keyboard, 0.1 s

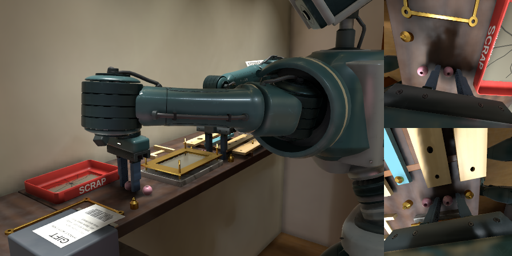R 68 326 1029, 0 100 0, 84 0 -54, 36. L -157 326 807, -1 100 1, -72 -1 69, 36. Base. Camera 1191, 0 23 97, 100 2 0

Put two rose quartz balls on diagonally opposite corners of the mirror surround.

R> x36 L> k1 x36
